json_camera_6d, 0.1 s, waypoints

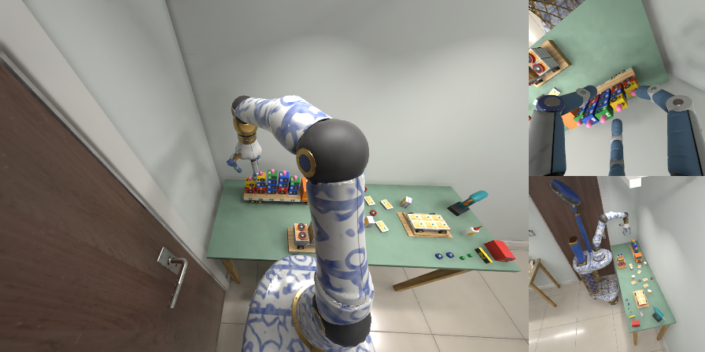R -56 -24 687, 0 65 76, -46 -68 58, 64, tips 0 -41 147, 35 20 147, -34 20 147. Base. Camera 800, 0 -66 -75
{"arm": {"position": [-0.056, -0.024, 0.687], "rotation": [-0.889, 0.347, -0.299, -0.458, -0.677, 0.577], "gripper": 0.064, "thumb": [0.000, -0.041, 0.147], "index": [0.035, 0.020, 0.147], "middle": [-0.034, 0.020, 0.147]}, "base": [0.000, 0.000, 0.000]}

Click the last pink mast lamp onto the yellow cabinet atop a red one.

{"arm": {"position": [-0.055, -0.020, 0.685], "rotation": [-0.882, 0.351, -0.314, -0.471, -0.665, 0.579], "gripper": 0.067, "thumb": [0.000, -0.041, 0.147], "index": [0.036, 0.021, 0.147], "middle": [-0.035, 0.021, 0.147]}, "base": [0.000, 0.001, 0.000]}
